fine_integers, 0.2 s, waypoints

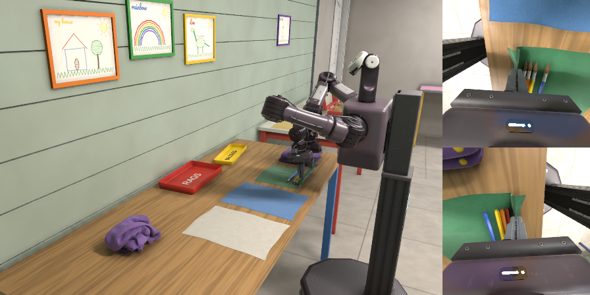R 292 -73 835, -16 2 -99, -99 0 16, 2. L 289 78 834, -16 -2 -99, 99 0 -16, 2. Base. Camera -196 1641 1486, 49 -82 -31, -86 -51 0
29243,-7311,83521,21479,-21452,-2026,171,28863,7821,83410,-21449,-21515,1989,167,0,0,0

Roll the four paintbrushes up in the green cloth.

30332,-7360,83859,21324,-21289,-2513,0,29903,7885,83746,-21296,-21354,2460,0,-9,-67,0
